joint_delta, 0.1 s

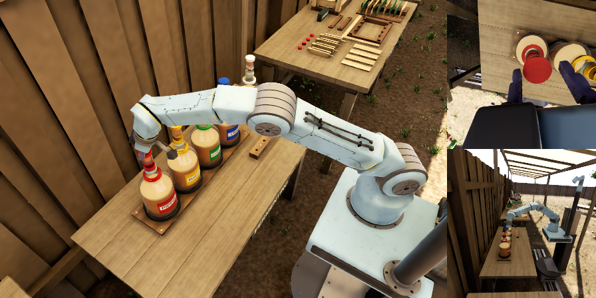R joints -35 54 -23 60 8 57 -26, 719 302 346, 31 13 -94, 38 -92 0, 56. Torso joints 592. Base. Camera 146 667 1050, 39 -55 -74, -83 -56 -3

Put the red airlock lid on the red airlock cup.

R490481497528496496502500 B500500500
